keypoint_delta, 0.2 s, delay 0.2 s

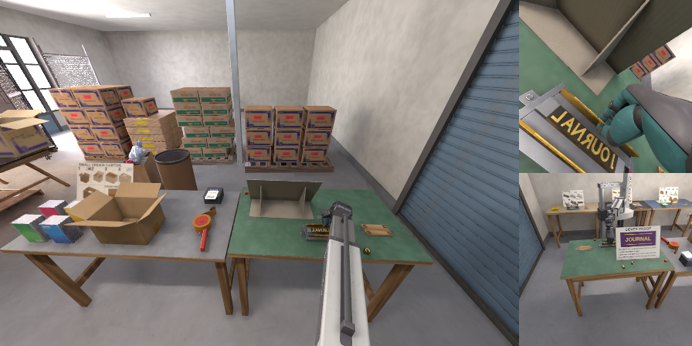R 363 742 694, 6 100 -2, -4 2 100, 0, tips 16 40 121, 21 54 121, 4 54 123, -12 53 119, -28 52 107. Base. Camera 786, 0 51 86, 100 0 0

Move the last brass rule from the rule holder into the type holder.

R505504499490501501490501501t499518492i499490497m500497499r500497499l500501500 B500500500
